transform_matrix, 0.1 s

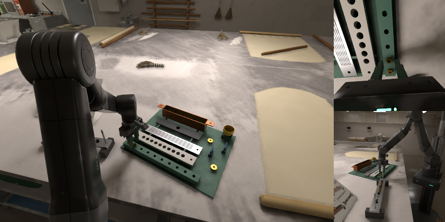R 377 -365 69, 0 0 -100, -19 98 0, 32. Base. Camera -111 -66 677, 53 -59 -61, -74 -67 0
matrix: -0.981 -0.194 0.000 0.377 -0.194 0.981 0.004 -0.365 -0.001 0.004 -1.000 0.069; gripper: 0.032
base: 0.000 0.000 0.000

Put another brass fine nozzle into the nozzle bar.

matrix: -0.981 -0.194 0.001 0.378 -0.194 0.981 0.004 -0.366 -0.001 0.004 -1.000 0.054
